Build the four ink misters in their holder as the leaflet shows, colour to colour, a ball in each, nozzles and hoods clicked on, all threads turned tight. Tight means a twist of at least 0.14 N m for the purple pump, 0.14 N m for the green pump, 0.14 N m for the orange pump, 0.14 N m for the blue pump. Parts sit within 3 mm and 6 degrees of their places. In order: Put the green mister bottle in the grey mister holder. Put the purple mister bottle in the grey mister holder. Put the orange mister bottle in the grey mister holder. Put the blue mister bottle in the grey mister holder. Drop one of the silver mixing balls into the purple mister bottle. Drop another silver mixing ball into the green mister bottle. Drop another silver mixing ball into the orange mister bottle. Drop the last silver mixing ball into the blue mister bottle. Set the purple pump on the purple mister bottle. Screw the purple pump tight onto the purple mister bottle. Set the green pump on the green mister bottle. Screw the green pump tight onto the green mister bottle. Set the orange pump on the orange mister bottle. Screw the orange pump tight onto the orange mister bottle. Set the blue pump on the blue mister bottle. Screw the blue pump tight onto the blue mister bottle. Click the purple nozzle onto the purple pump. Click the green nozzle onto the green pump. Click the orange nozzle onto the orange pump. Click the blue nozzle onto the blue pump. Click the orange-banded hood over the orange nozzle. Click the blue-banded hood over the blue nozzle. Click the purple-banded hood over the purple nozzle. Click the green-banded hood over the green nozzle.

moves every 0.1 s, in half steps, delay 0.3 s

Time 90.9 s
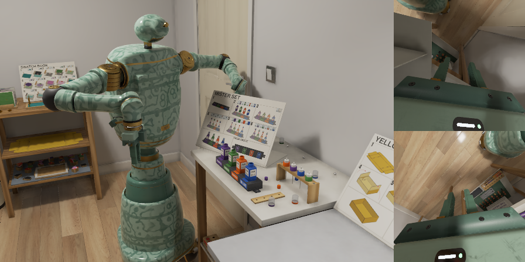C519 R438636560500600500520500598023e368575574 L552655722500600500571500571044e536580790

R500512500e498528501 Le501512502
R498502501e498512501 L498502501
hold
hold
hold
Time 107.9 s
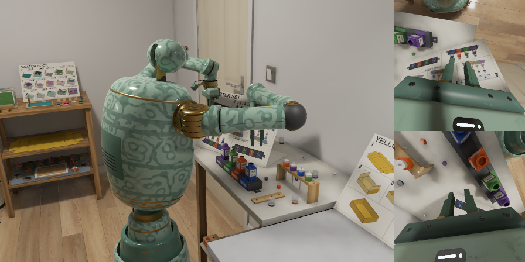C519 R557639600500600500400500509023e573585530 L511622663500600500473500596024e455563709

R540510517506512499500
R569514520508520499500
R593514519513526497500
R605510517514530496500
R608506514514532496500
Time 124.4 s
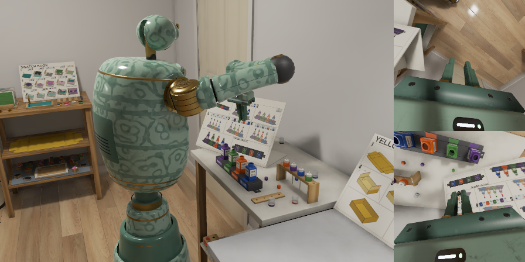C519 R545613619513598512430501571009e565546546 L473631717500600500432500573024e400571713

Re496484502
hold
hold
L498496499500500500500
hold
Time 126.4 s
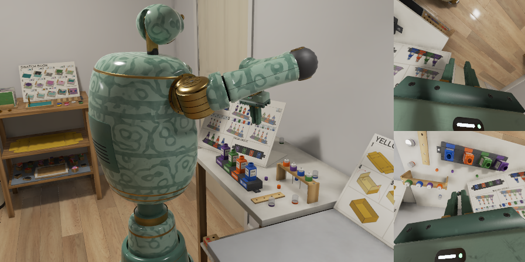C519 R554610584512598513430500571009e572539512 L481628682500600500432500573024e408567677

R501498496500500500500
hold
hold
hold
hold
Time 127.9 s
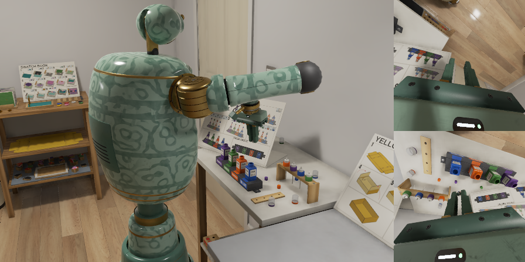C519 R549632574511599513424500565009e575552507 L481628682500600499432501573024e408567677

R498526499
R500512500
hold
hold
hold
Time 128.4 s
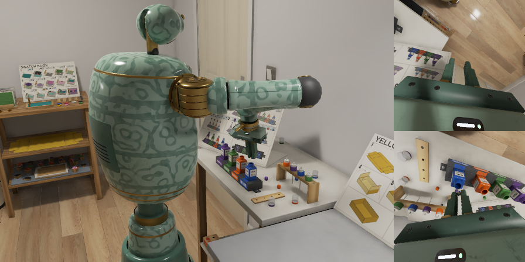C519 R548641573511599513422500563009e575560507 L481628682500600500432500573024e408567677

hold
R497510495
R492522491
R494520492
R498512496
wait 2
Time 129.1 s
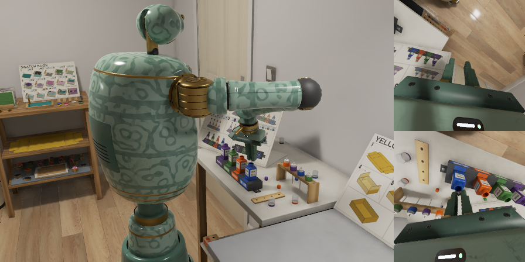C519 R547644572511599513422500563009e575562507 L481628682500600499432500573024e408567677

hold
R498500499500500500534
hold
hold
R500498500
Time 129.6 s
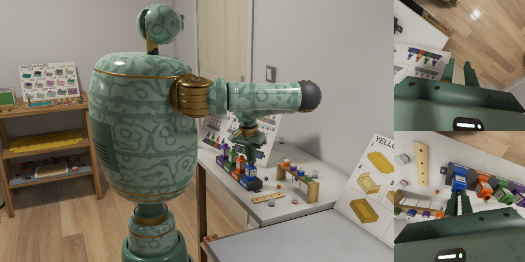C519 R547645572511599513422500563024e575563507 L481628682500600499432500573024e408567677

R500494500
R500488500
R508476499499494502500
R527462496497482503500
R553458492495470503500
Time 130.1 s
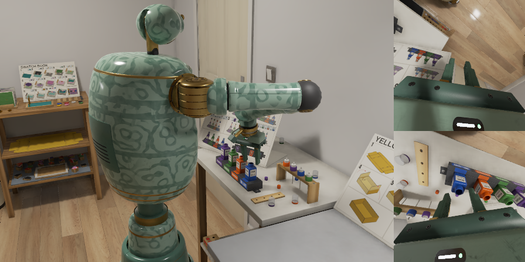C519 R547645572511599513422500563043e575562507 L481628682500600499432500573024e408567677

R579464490491460505500
R594474487488456505500
R604482487487454503500
R602494486489454501500
R597502487489458501500
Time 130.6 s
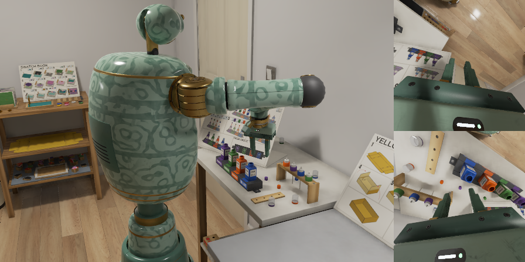C519 R563635570503600509408499539043e575557498 L481628682500600500432500573024e408567677

R578508487490466500500
R553514492493474499500
R527514496496484499500
R511506499
hold
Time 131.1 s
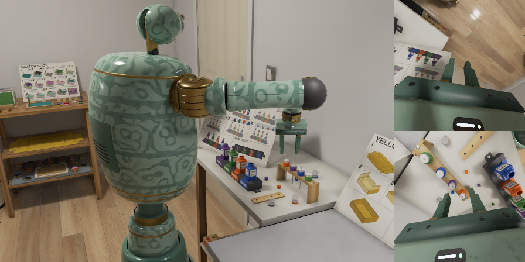C519 R585636566499600502400499507043e575559498 L481628682500600500432500573024e408567677

R498500499
hold
hold
hold
R497510497
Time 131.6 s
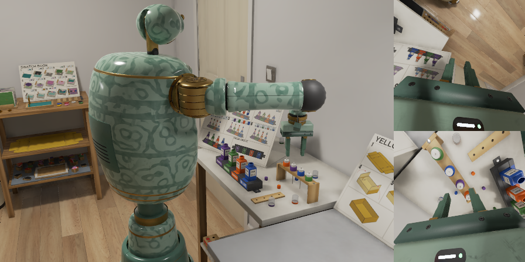C519 R587637566500600500400500503043e575560498 L481628682500600500432500573024e408567677

R494520495
R495524493
R497524495
R497528497
R500532500
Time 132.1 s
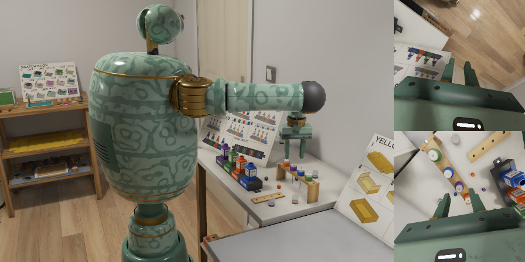C519 R586641565500600500400500503043e575562498 L481628682500600499432500573024e408567677

R500534500
R500532500
R500520500
R500512500
hold
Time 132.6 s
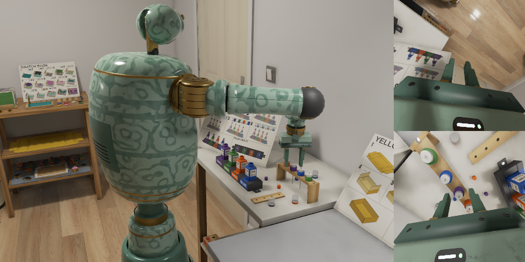C519 R586650565500600500400500503043e575567499 L481628682500600499432500573024e408567677

hold
hold
R498500499500500500460
R498500499500500500460
R498500499500500500460
R500498500500500500490
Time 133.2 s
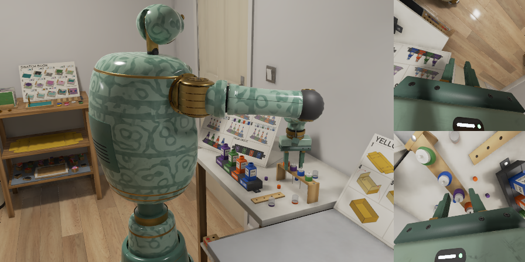C519 R586651565500600500400500503043e575568500 L481628682500600499432500573024e408567677

R500486500500500500490
R498462499500500500490
R498434499
R500408497
R493402505500486500500
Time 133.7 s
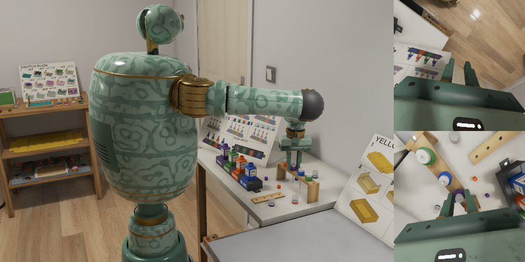C519 R586648565500600500400500503025e575566499 L481628682500600499432500573024e408567677

R482410516500462500500
R469430529498446499500
R454446543498442499500e499468538
R445462551497442500500e499478551
R441470555500440500500
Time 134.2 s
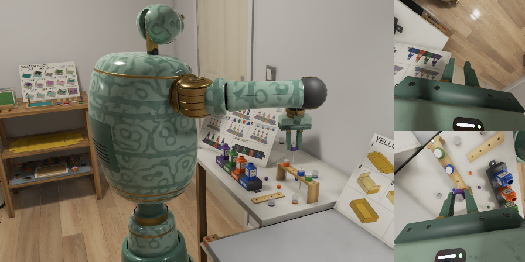C519 R583625568500600501402500479025e575555498 L481628682500600500432500573024e408567677

R439478558500440500500
R437484560500442500500
R437490560500442500500
R437494560500440500500
R437496560500440500500
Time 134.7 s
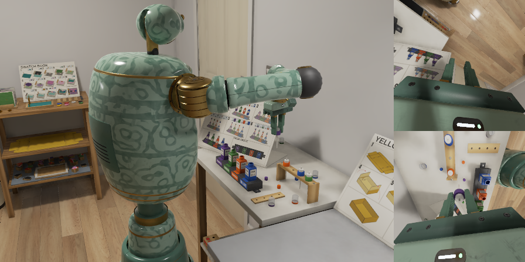C519 R569618582500600500424500435025e574552512 L481628682500600500432500573024e409567677

R437498560501442498500
R439500558501442498500
R437504557500442500500
R437508560500442500500
R437510560501442498500
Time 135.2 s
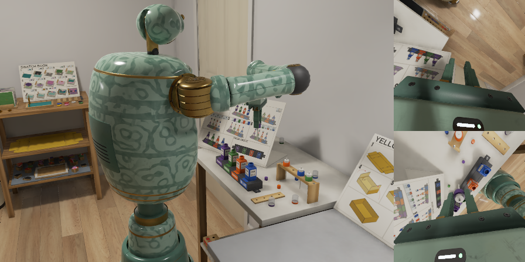C519 R552617600500600500475500403025e570555531 L481628682500600500432500573024e409567677

R440512557503442500500
R440516557502442501500
R445520553501446498500
R449526549501448498500
R462528536503458500500
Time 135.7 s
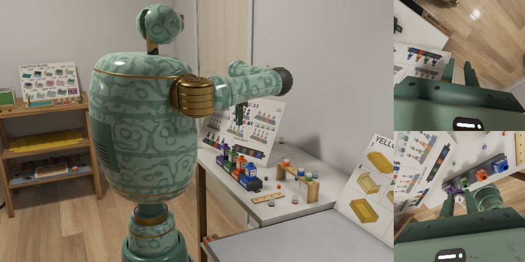C519 R537620614500600500524500403025e561562549 L481628682500600500432500573024e409567677

R479524519503474500500
R492516506501486498500
R499508502500494500500
hold
hold
